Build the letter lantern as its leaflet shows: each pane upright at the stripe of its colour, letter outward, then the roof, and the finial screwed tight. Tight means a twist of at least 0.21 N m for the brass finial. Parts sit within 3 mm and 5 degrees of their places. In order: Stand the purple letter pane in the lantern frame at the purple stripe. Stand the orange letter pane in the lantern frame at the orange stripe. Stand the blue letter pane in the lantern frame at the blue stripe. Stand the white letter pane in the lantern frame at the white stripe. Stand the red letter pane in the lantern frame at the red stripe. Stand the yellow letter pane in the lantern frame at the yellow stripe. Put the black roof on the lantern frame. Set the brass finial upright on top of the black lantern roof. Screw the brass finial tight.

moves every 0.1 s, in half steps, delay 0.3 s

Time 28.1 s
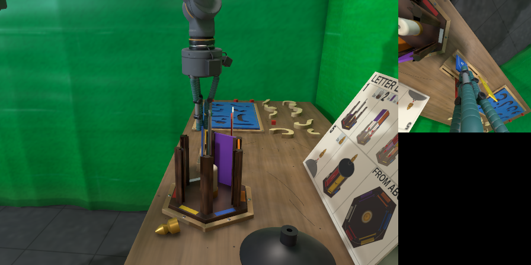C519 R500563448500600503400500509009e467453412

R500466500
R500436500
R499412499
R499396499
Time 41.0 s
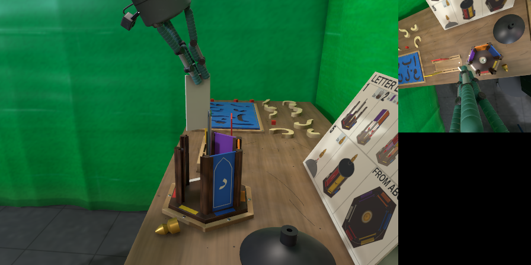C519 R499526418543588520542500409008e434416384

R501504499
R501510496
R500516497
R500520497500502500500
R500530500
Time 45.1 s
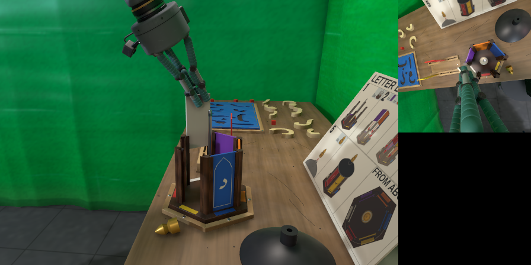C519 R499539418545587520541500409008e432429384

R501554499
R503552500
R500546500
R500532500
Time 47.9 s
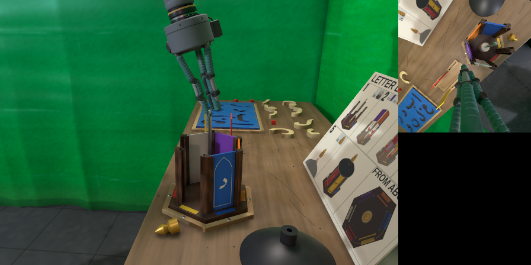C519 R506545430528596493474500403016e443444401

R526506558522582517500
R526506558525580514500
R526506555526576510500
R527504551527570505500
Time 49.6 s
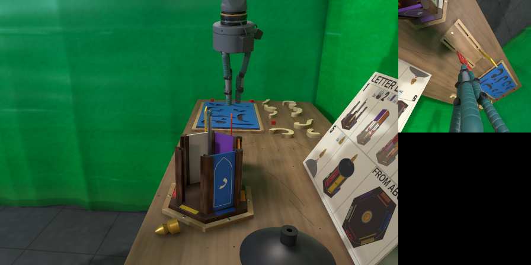C519 R520548458503598519401501510016e472468408

R501550523
R502544515
R502532510
R500520506
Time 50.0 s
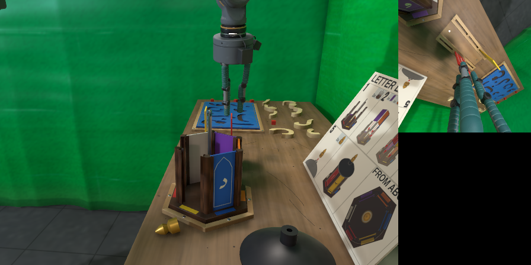C519 R520556463502598518400501510032e474474411

R500508503
hold
hold
R501500499
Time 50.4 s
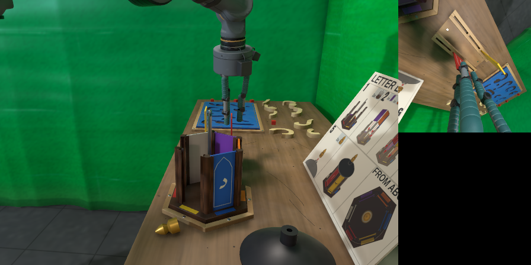C519 R520563464502598518400501510032e475480412

R501500499500500500468
R500500500
hold
hold
hold
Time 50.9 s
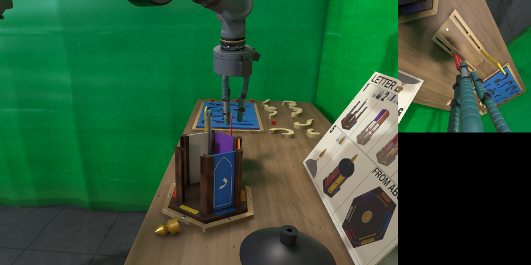C519 R520562464503598519400501510031e475480411

hold
hold
hold
R500498500
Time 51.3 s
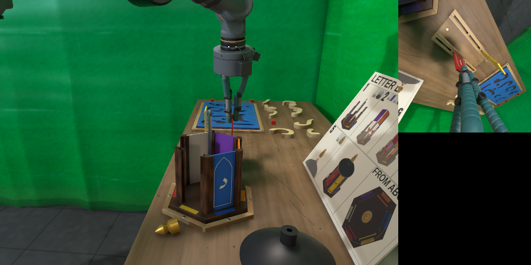C519 R520562464503598519400501510010e475480411

R500484500
R500462500
R500430500
R500402500e499444499
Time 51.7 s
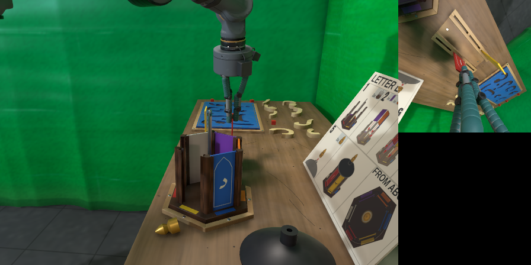C519 R520562464503598519400501510009e475480411

R499386499e500438497
R498382496
R492386485
R483400468
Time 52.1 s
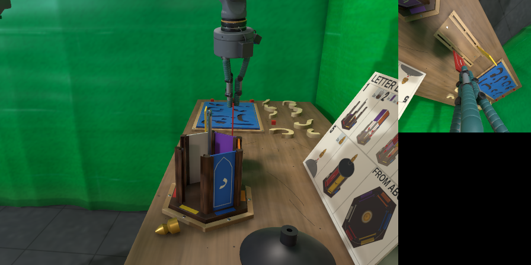C519 R520548465503598519400501510009e475471411

R469440448e461416471
R456480429
R452498415
R446500404
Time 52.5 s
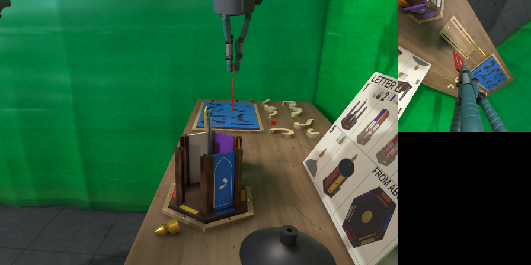C519 R519524461503598519400501510009e472455408

R443502396
R441504392
R441504392
R441504394
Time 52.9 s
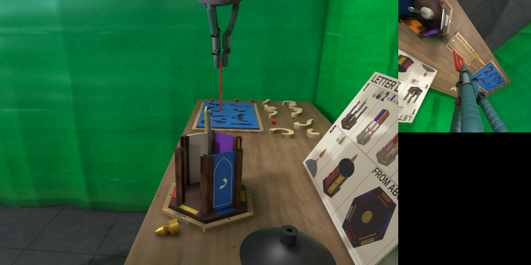C519 R509521443503598520400501510008e457440398

R444504400
R452504412
R465508434
R481518464
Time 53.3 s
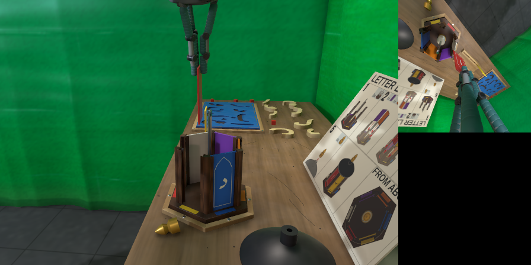C519 R496522420504598520401502510008e443429384

R494520489497500503500
R500512500
hold
hold
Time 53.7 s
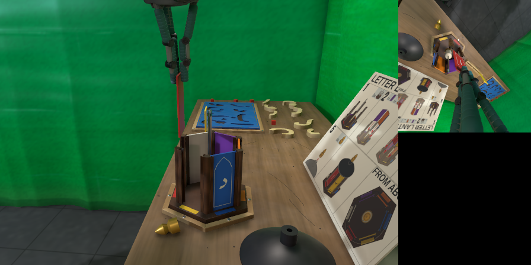C519 R488524405503598519401501510008e436425375

hold
hold
R501506501500498500500
R501512501
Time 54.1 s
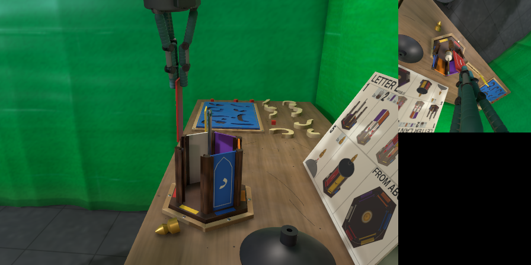C519 R488526405502598518400501510008e437425376

R500514503500498500500
R500518503
R500528500
R500538500
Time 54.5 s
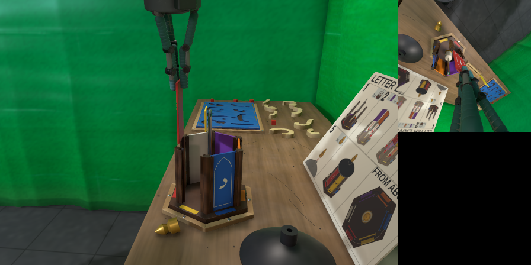C519 R488527405502598518400501509008e438426376

R500558500
R500576500
R500586500e524554506
R500584500501500499500
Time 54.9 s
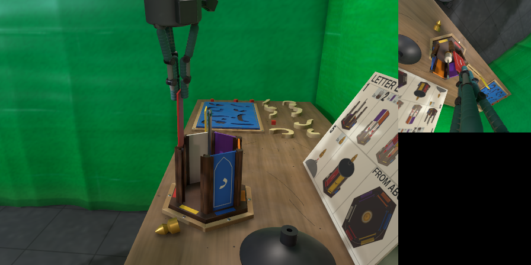C519 R488533406502598518400500508008e440429377

R500570500
R501554499
R500538500
R500522500
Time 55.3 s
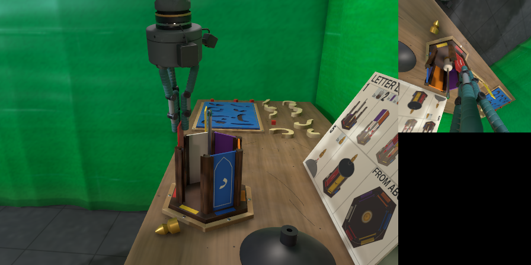C519 R488551406501598518400500508008e446440378

R500508500
hold
R500506500
hold
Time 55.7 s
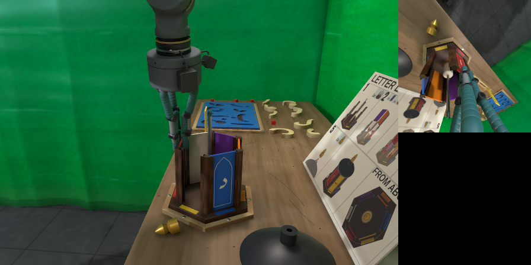C519 R488560406502598519400501508008e448445379

R499506499500500500510
R500506500500500500507
R500506500
hold
R500496500
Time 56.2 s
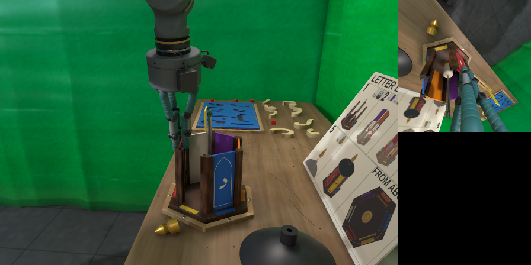C519 R488560406502598519400501508010e448445379

R500484500
R500468500
R502442504
R504422514
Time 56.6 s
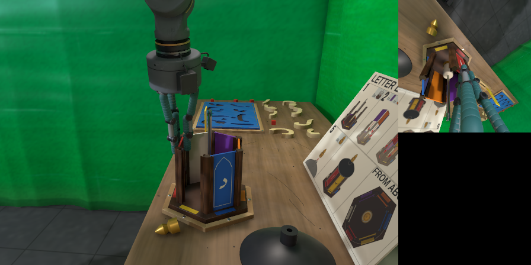C519 R488560406502598519400501508016e448445379

R510438549
R515470586501500501500
R521494606
R522504611503502500500
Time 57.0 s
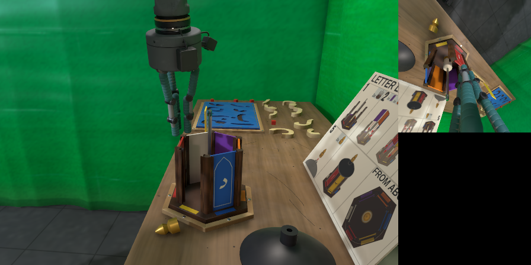C519 R489548407503598519400501508016e445438379

R521508609506502500500e515544556
R521508609
R521508609505500497500
R524508612
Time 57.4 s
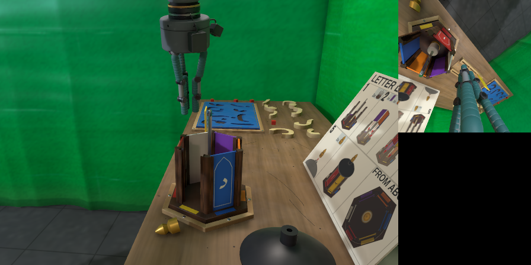C519 R493545428502598519400500509016e447441391

R524508609507502498500
R522506605
R518506591
R516506576507500498500
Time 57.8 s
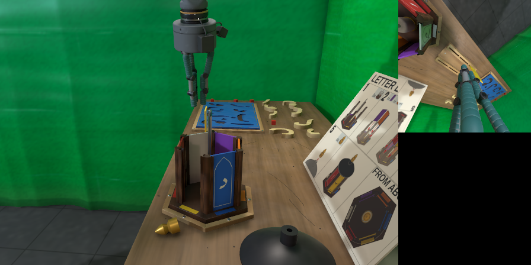C519 R497546452502598521400500509016e452451404

R510504552
R508500531
R504500514
hold
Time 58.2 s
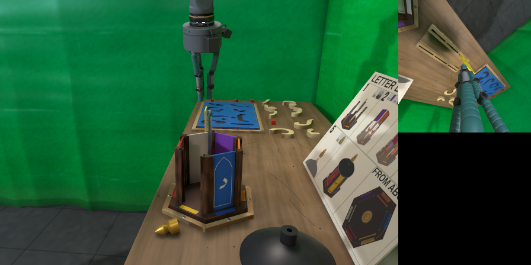C519 R501548472503597523400500510016e459460415

R501500501
hold
hold
R501514511500500500516
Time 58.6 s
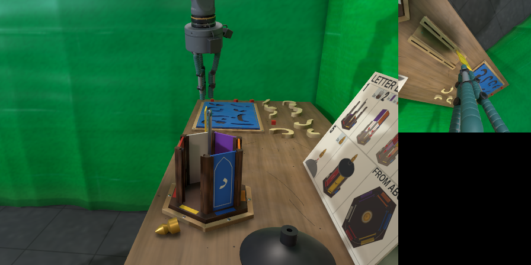C519 R502548476503597525400501510016e460463416

R500532521
R500550527
R502556528
R503548521
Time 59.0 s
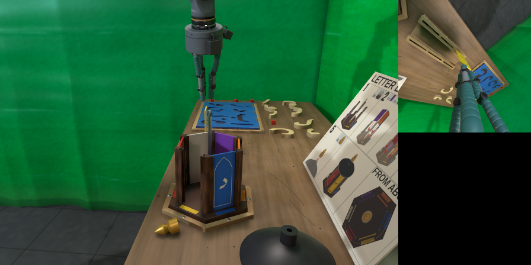C519 R502550478503597525400501510019e461464417

R502532513
R500516506
hold
hold
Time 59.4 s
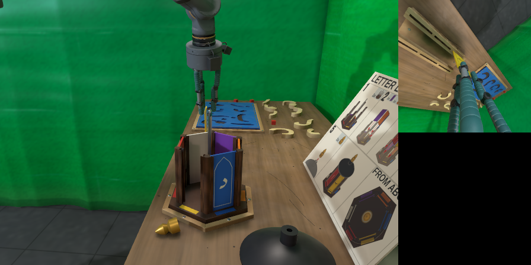C519 R502561483503597524400500510032e463475420

R501498501
hold
hold
R500500500500500500468
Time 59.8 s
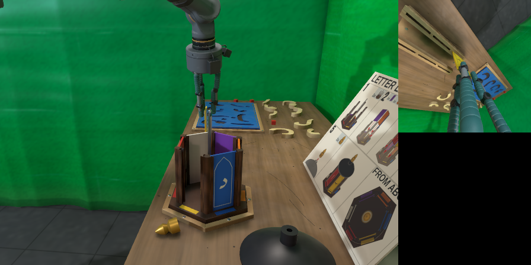C519 R502562483503597525400501510032e464476420

hold
hold
hold
hold
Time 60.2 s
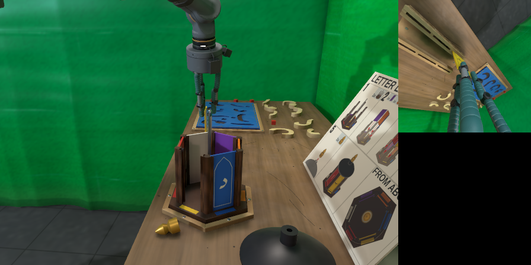C519 R502562483503597525400501510029e464476420

hold
hold
hold
R500498500
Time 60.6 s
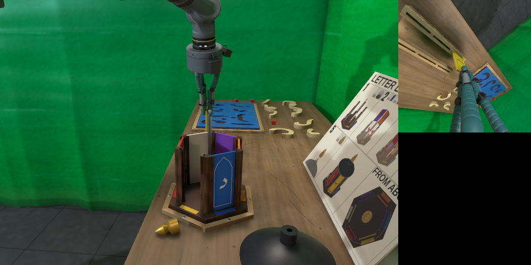C519 R502562483503597525400500510009e464476420

R500484500
R500466500
R500436500
R500408500
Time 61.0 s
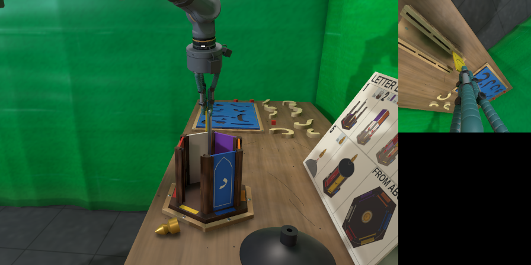C519 R502561483503597525400500510009e464476420

R499392499
R498388496
R498388490499496501500
R494396479499492501500
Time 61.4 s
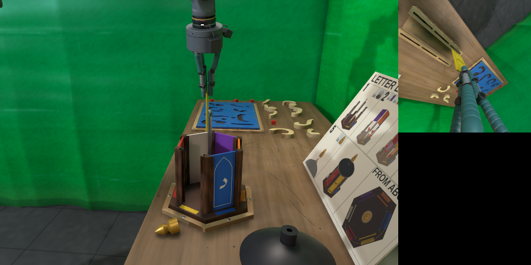C519 R502545484503597526400501510009e463467420

R488432450499484501500
R478472422499476501500e466434454
R472492403499470501500e466436445
R468498391497466500500e465438440
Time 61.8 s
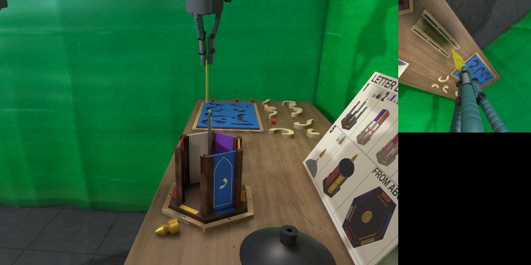C519 R501522480503597526400501505009e462453417

R472500387497466500500
R470502386497464503500
R469504387497464503500
R469504387496464502500
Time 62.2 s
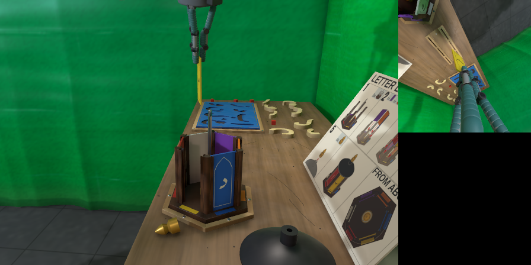C519 R496520459497596526402502482009e454438405

R470502386496464502500
R469502387497464503500
R475502387497464503500
R482504385496462502500
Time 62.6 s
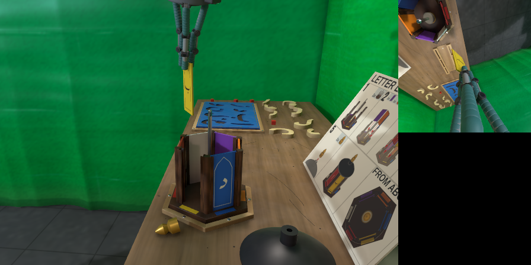C519 R489521434491597524410502457009e449427391

R503504388497462503500
R532504397497464503500
R549506415497468503500
R548508433499474501500
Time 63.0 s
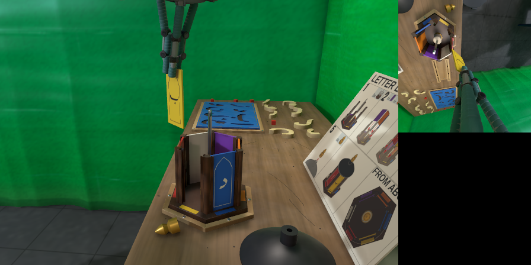C519 R485521409485597520425502434009e447421380

R534512458500482500500
R514518481
R504516496499498499500
hold
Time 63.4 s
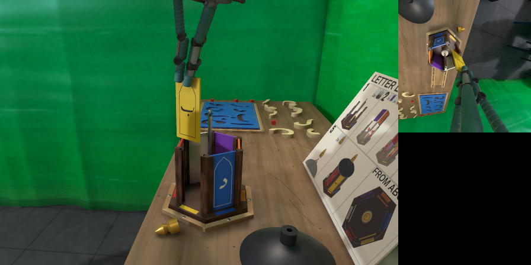C519 R494523392479597516441501419008e457422373

hold
hold
hold
hold
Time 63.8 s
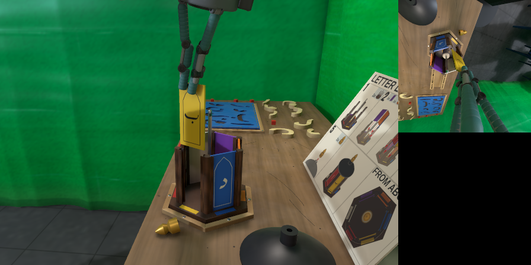C519 R495525391479597515443500418008e460424372

R499506501
R499510501499500499500
R499516501
R499520501
R499530501
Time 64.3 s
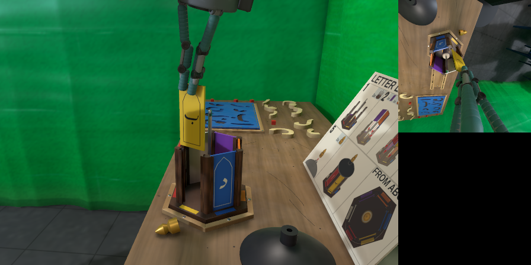C519 R495526391480597515443500418008e460424372

R500540500
R500560500
R500576500
R500584500e523550504
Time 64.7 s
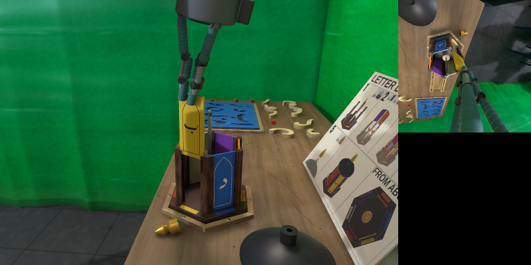C519 R495532391480597514443500418008e462426373

R500582500
R500568500
R500552500
R500536500
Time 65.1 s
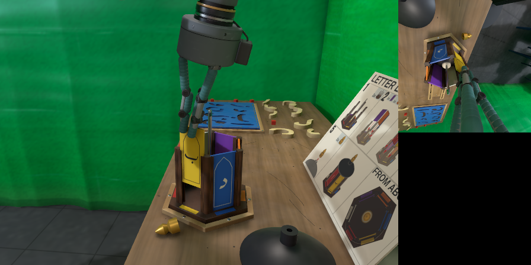C519 R495549391479597514443500418008e467435374

R500522500
hold
R500504500
hold
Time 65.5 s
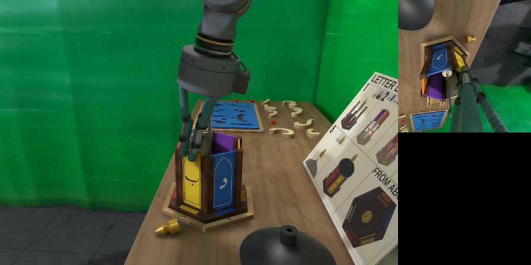C519 R495559391480597514443500418008e471443375

hold
R500504500500500500510
R500504500500500500507
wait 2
R499492501
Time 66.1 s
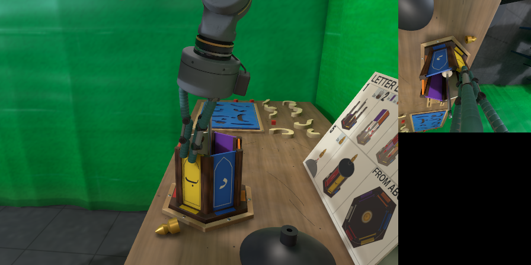C519 R495559391480597514443500418010e472443374

R499478501
R504452498500496500500
R508426494501488499500
R527428479504466498500
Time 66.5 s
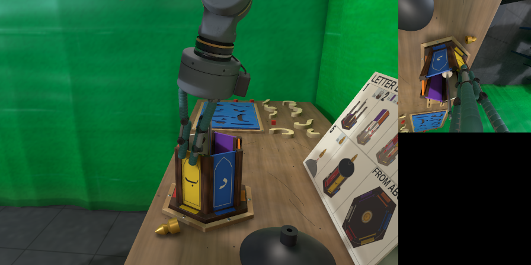C519 R495559391480597514443500418016e472443374

R551454460508438497500
R571482448511418494500
R575496443511410491500
R572500446509408490500
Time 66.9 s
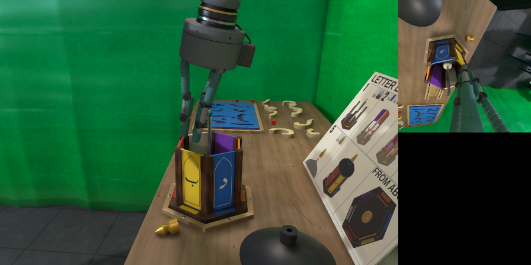C519 R497546389480597513454502411016e469435373

R571502448508410485500
R571510448507410483500
R569522449507410480500
R562536454506416478500
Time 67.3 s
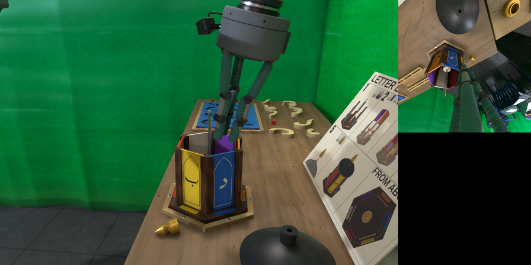C519 R513543377480598507518511402016e480437368

R552546463504428480500e510526482
R541550472505444483500
R534552477503464487500
R529546480501480493500
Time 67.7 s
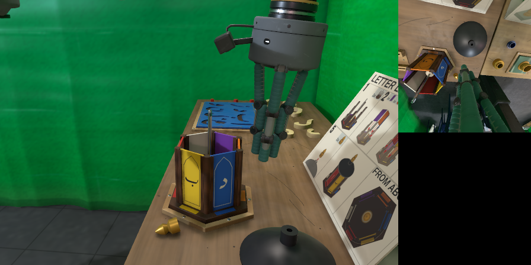C519 R528548366491600502576508436016e487440363

R520532486
R509518492500500497500
hold
hold
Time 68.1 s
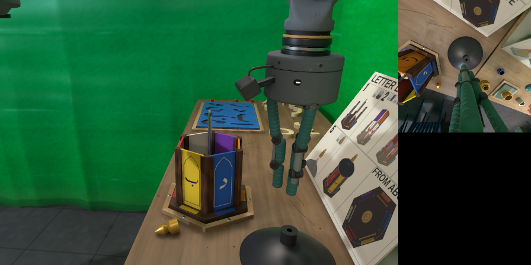C519 R536559360499600503593502463016e491448359

hold
hold
hold
hold
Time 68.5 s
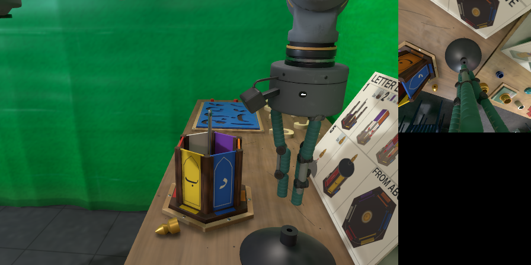C519 R537561359500600503593501463016e492450359

R503516500500500500534
R504532501
R504546501
R503554500
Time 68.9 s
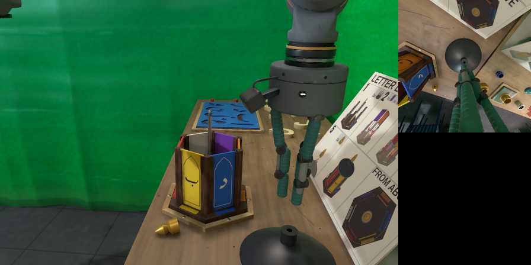C519 R537562360500600503593501463016e492450359

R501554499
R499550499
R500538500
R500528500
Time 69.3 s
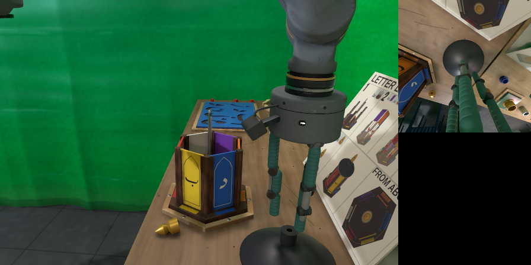C519 R538572360500600502593501463045e495457359

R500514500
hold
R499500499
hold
